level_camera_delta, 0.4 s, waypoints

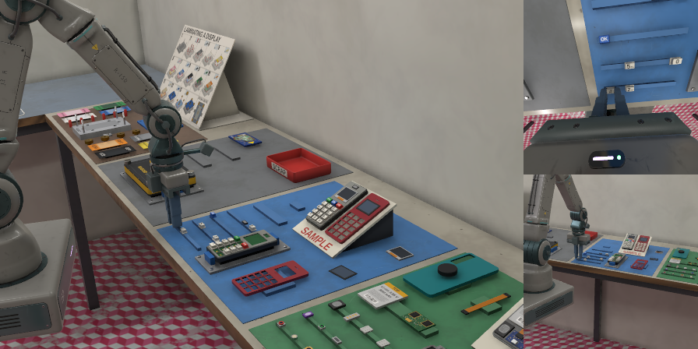R -229 607 1330, 0 100 0, 45 0 -89, 13. Base. Camera 631, -3 36 93, 100 7 0

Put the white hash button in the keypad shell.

R530470450500499500498
